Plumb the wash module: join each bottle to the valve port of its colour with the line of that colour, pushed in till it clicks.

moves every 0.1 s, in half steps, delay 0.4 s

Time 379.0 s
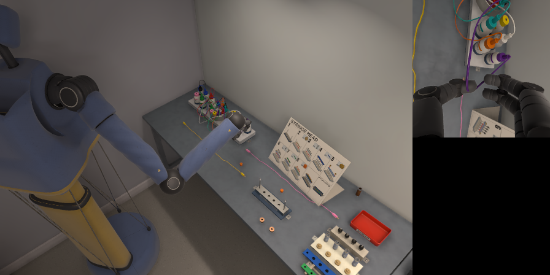C544 R522804571522583551566449554018t500476658i515516660m485516660e431762451

hold
Rt500504500
hold
hold
hold
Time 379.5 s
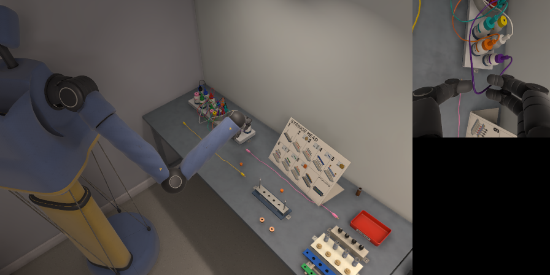C544 R522805573522583552566448554021t500476659i515520660m485520660e432761451

R495496497t500494500i500507500m500507500e505490493
R492496493t500486501i500516501m500515501e508482482
R491492486t500486501m500514501e507478476
R488488482e505480474
R488484480500500500500e503480475
R489480476e507472468
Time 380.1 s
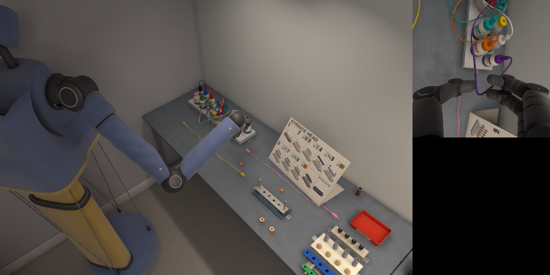C544 R522805572522583552566448554026t500475659i515523660m485524660e433759448

R491476477e512460463
R491476477e510466469
R491476477
R491476479
R492480483e503484485
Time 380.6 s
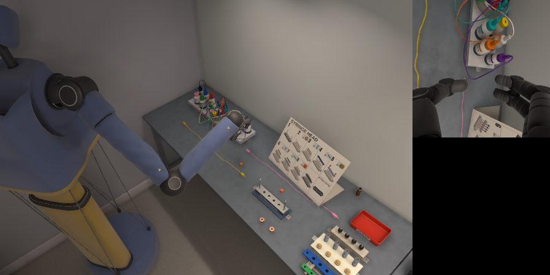C544 R519801567522583552566448554050t500463660i515535661m485535661e434752439

R495484487e508476482
Re508482488
R497494497
hold
hold
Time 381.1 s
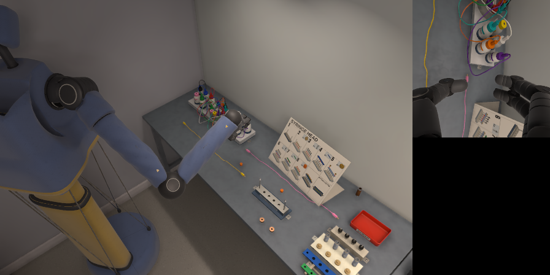C544 R518796562522583552567448554050t500463660i515535661m485535661e434747433

hold
hold
hold
R496496501
hold
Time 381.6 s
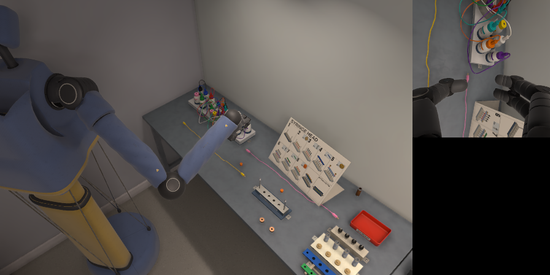C544 R518796562522583552566448554050t500463660i515535661m485535661e434746433

hold
R498498500
hold
R498498498t500505499i500496499m500496499
R497500488494500501500t500513499i500488499m500488499
